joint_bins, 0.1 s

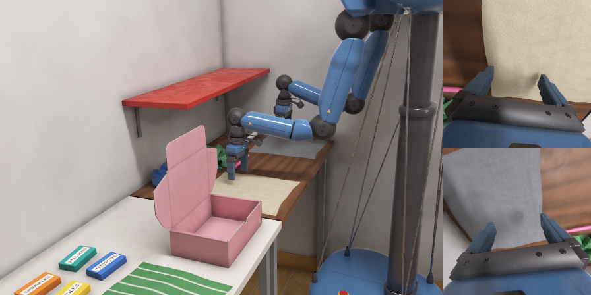R joints -19 8 106 -1 -113 17, 456 -90 101, 1 -1 -100, -3 100 -1, 94. L joints 16 8 94 0 -101 -16, 473 330 36, 1 0 -100, 0 100 0, 94. Torso joints 719. Base. Camera -294 1677 642, 50 -81 -31, -86 -51 -5

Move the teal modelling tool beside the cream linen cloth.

130 128 127 126 134 117 241 128 127 132 129 131 128 236 128 128 128 128
